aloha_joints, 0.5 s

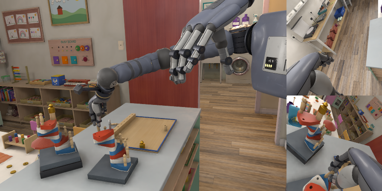R joints 76 30 -82 60 44 -95 105, 677 -329 203, 0 0 -100, 26 -97 0, 6, tips 15 35 125, 24 55 126, 7 58 126, -10 40 66, -21 39 59. L joints 97 47 -67 114 71 -98 61, 519 178 464, 0 0 -100, -100 0 0, 96, tips 15 12 123, 21 -106 124, 4 -106 125, -13 -107 122, -28 -104 102. Torso joints 797. Base. Camera 760 546 541, -30 -92 -26, -95 32 -5
[1.686, 0.825, -1.170, 1.991, 1.248, -1.706, 1.073, 1.00, 0.015, 0.012, 0.123, 0.021, -0.106, 0.124, 0.004, -0.106, 0.125, -0.013, -0.107, 0.122, -0.028, -0.104, 0.102, 1.331, 0.518, -1.435, 1.053, 0.759, -1.656, 1.840, 0.06, 0.015, 0.035, 0.125, 0.024, 0.055, 0.126, 0.007, 0.058, 0.126, -0.010, 0.040, 0.066, -0.021, 0.039, 0.059, 0.797, 0.000, 0.000, 0.000]

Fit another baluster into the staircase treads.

[1.686, 0.825, -1.170, 1.991, 1.248, -1.706, 1.073, 1.00, 0.015, 0.012, 0.123, 0.021, -0.106, 0.124, 0.004, -0.106, 0.125, -0.013, -0.107, 0.122, -0.028, -0.104, 0.102, 1.332, 0.511, -1.435, 1.044, 0.759, -1.654, 1.838, 0.00, 0.017, 0.047, 0.122, 0.022, 0.051, 0.123, 0.006, 0.052, 0.124, -0.010, 0.040, 0.061, -0.021, 0.040, 0.056, 0.797, 0.000, 0.000, 0.000]
